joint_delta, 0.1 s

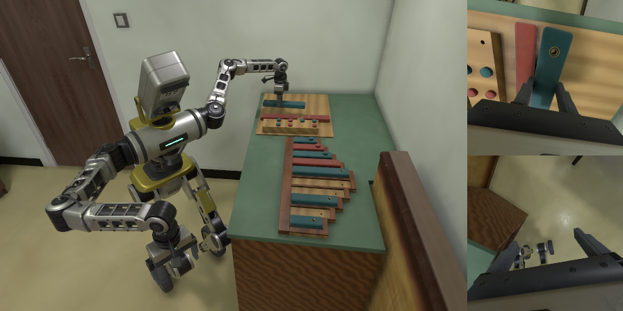R joints 101 42 -91 85 -82 97 -137, 502 -229 899, 0 0 -100, 0 -100 0, 110. L joints 64 137 -90 69 -66 81 147, -57 715 868, 0 0 -100, -60 80 0, 43. Torso joints 271. Base. Camera 1030 -365 1652, -66 45 -60, 61 79 -7

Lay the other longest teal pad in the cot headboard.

L475513547605494495455490 B500500500
